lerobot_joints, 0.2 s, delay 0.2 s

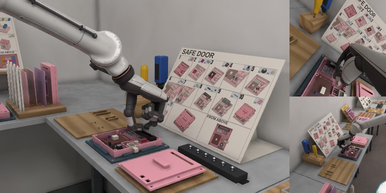R joints 61 12 106 -7 29 -10, 384 -534 24, -2 -1 -100, 52 -85 0, 0, tips 24 54 154, 26 80 157, 10 63 92, -14 60 81, -31 58 74. Torso joints 285. Base. Camera -509 -517 362, 97 -2 -25, -2 -100 1
{"j1.pos": 60.5, "j2.pos": 11.8, "j3.pos": 106.4, "j4.pos": -7.2, "j5.pos": 28.7, "j6.pos": -9.7, "grip.pos": 0, "thumb_x.pos": 23.8, "thumb_y.pos": 54.1, "thumb_z.pos": 154.0, "index_x.pos": 25.8, "index_y.pos": 79.5, "index_z.pos": 157.3, "middle_x.pos": 9.5, "middle_y.pos": 63.4, "middle_z.pos": 91.8, "ring_x.pos": -14.3, "ring_y.pos": 60.2, "ring_z.pos": 81.3, "little_x.pos": -31.0, "little_y.pos": 58.2, "little_z.pos": 73.9, "t1.pos": 284.9, "forward.pos": 0.0, "left.pos": 0.0, "turn_left.pos": 0.0}

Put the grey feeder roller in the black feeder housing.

{"j1.pos": 60.1, "j2.pos": 12.0, "j3.pos": 106.7, "j4.pos": -8.4, "j5.pos": 28.1, "j6.pos": -7.6, "grip.pos": 0, "thumb_x.pos": 24.8, "thumb_y.pos": 57.1, "thumb_z.pos": 153.0, "index_x.pos": 26.7, "index_y.pos": 75.6, "index_z.pos": 154.7, "middle_x.pos": 9.5, "middle_y.pos": 63.5, "middle_z.pos": 91.9, "ring_x.pos": -14.4, "ring_y.pos": 60.5, "ring_z.pos": 80.9, "little_x.pos": -30.5, "little_y.pos": 58.2, "little_z.pos": 73.9, "t1.pos": 284.9, "forward.pos": 0.1, "left.pos": 0.2, "turn_left.pos": 0.0}
